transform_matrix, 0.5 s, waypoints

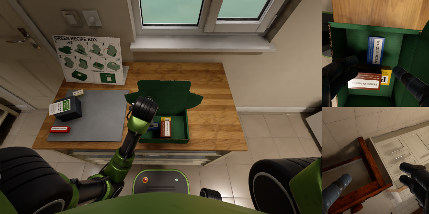R -128 -236 705, -76 -35 -55, 17 -92 36, 79, tips 0 -49 145, 12 48 146, -12 47 147. L 404 53 951, 0 0 -100, 100 -2 0, 57, tips 0 38 145, 12 -36 147, -12 -36 147. Base. Head 0 60. Camera 97 -1 1597, 50 0 -87, 0 -100 0
right matrix: 0.630 0.168 -0.758 -0.128 -0.181 -0.918 -0.353 -0.236 -0.755 0.360 -0.548 0.705; gripper: 0.079; thumb: 0.000 -0.049 0.145; index: 0.012 0.048 0.146; middle: -0.012 0.047 0.147
left matrix: 0.025 1.000 0.003 0.404 1.000 -0.025 0.002 0.053 0.003 0.003 -1.000 0.951; gripper: 0.057; thumb: 0.000 0.038 0.145; index: 0.012 -0.036 0.147; middle: -0.012 -0.036 0.147
base: 0.000 0.000 0.000
head: -0.001 1.046

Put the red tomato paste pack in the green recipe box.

right matrix: 0.630 0.168 -0.758 -0.128 -0.182 -0.917 -0.354 -0.236 -0.755 0.361 -0.547 0.705; index: 0.012 0.047 0.147
left matrix: -0.106 0.994 -0.019 0.399 0.994 0.107 0.030 0.090 0.031 -0.016 -0.999 0.953; gripper: 0.076; thumb: 0.000 0.051 0.145; index: 0.012 -0.049 0.147; middle: -0.012 -0.049 0.147
head: -0.003 1.046
